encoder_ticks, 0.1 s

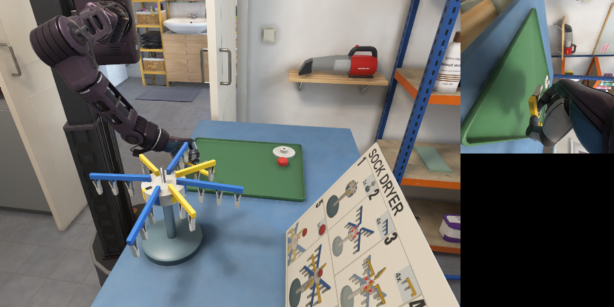R joints 58 101 -125 114 -79 -32 98, 291 -432 56, 52 -45 -73, 69 73 3, 3, tips 15 26 91, 16 46 92, 6 37 53, -8 35 48, -18 34 43. Torso joints 763. Base. Camera 291 -1194 556, 12 85 -52, 99 -14 -1
2712,3194,626,3349,1151,1687,3166,3,15,26,91,16,46,92,6,37,53,-8,35,48,-18,34,43,763,0,0,2048

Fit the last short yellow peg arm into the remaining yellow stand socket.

2703,3173,616,3331,1145,1666,3178,0,15,29,89,17,41,89,6,37,54,-9,35,48,-18,34,44,784,0,0,2048
